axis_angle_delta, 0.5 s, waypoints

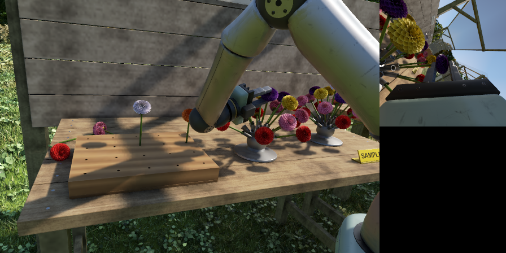R 402 -229 227, -48 -83 28, -17 40 90, 31. Base. Camera 205 537 349, 49 -82 -30, -84 -53 8

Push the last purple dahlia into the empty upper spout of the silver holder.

position: 0.4 -1.0 -2.3; rotation: 0.76 -0.06 0.65 0.1; gripper: 2.8
base: 0.0 0.0 0.0
